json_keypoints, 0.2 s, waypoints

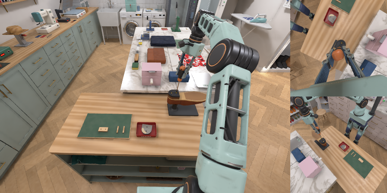R 642 -68 341, -10 19 -98, 75 66 5, 32. Base. Camera 1 136 765, 72 1 -69, 2 -100 0
{"arm": {"points": [653.6, -90.7, 458.7, 622.3, -85.2, 340.1, 660.8, -51.0, 342.8]}, "base": [0.0, 0.0, 0.000]}

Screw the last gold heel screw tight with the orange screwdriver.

{"arm": {"points": [646.5, -95.5, 454.3, 632.0, -73.4, 336.8, 649.8, -64.5, 338.0]}, "base": [0.0, 0.2, 0.000]}
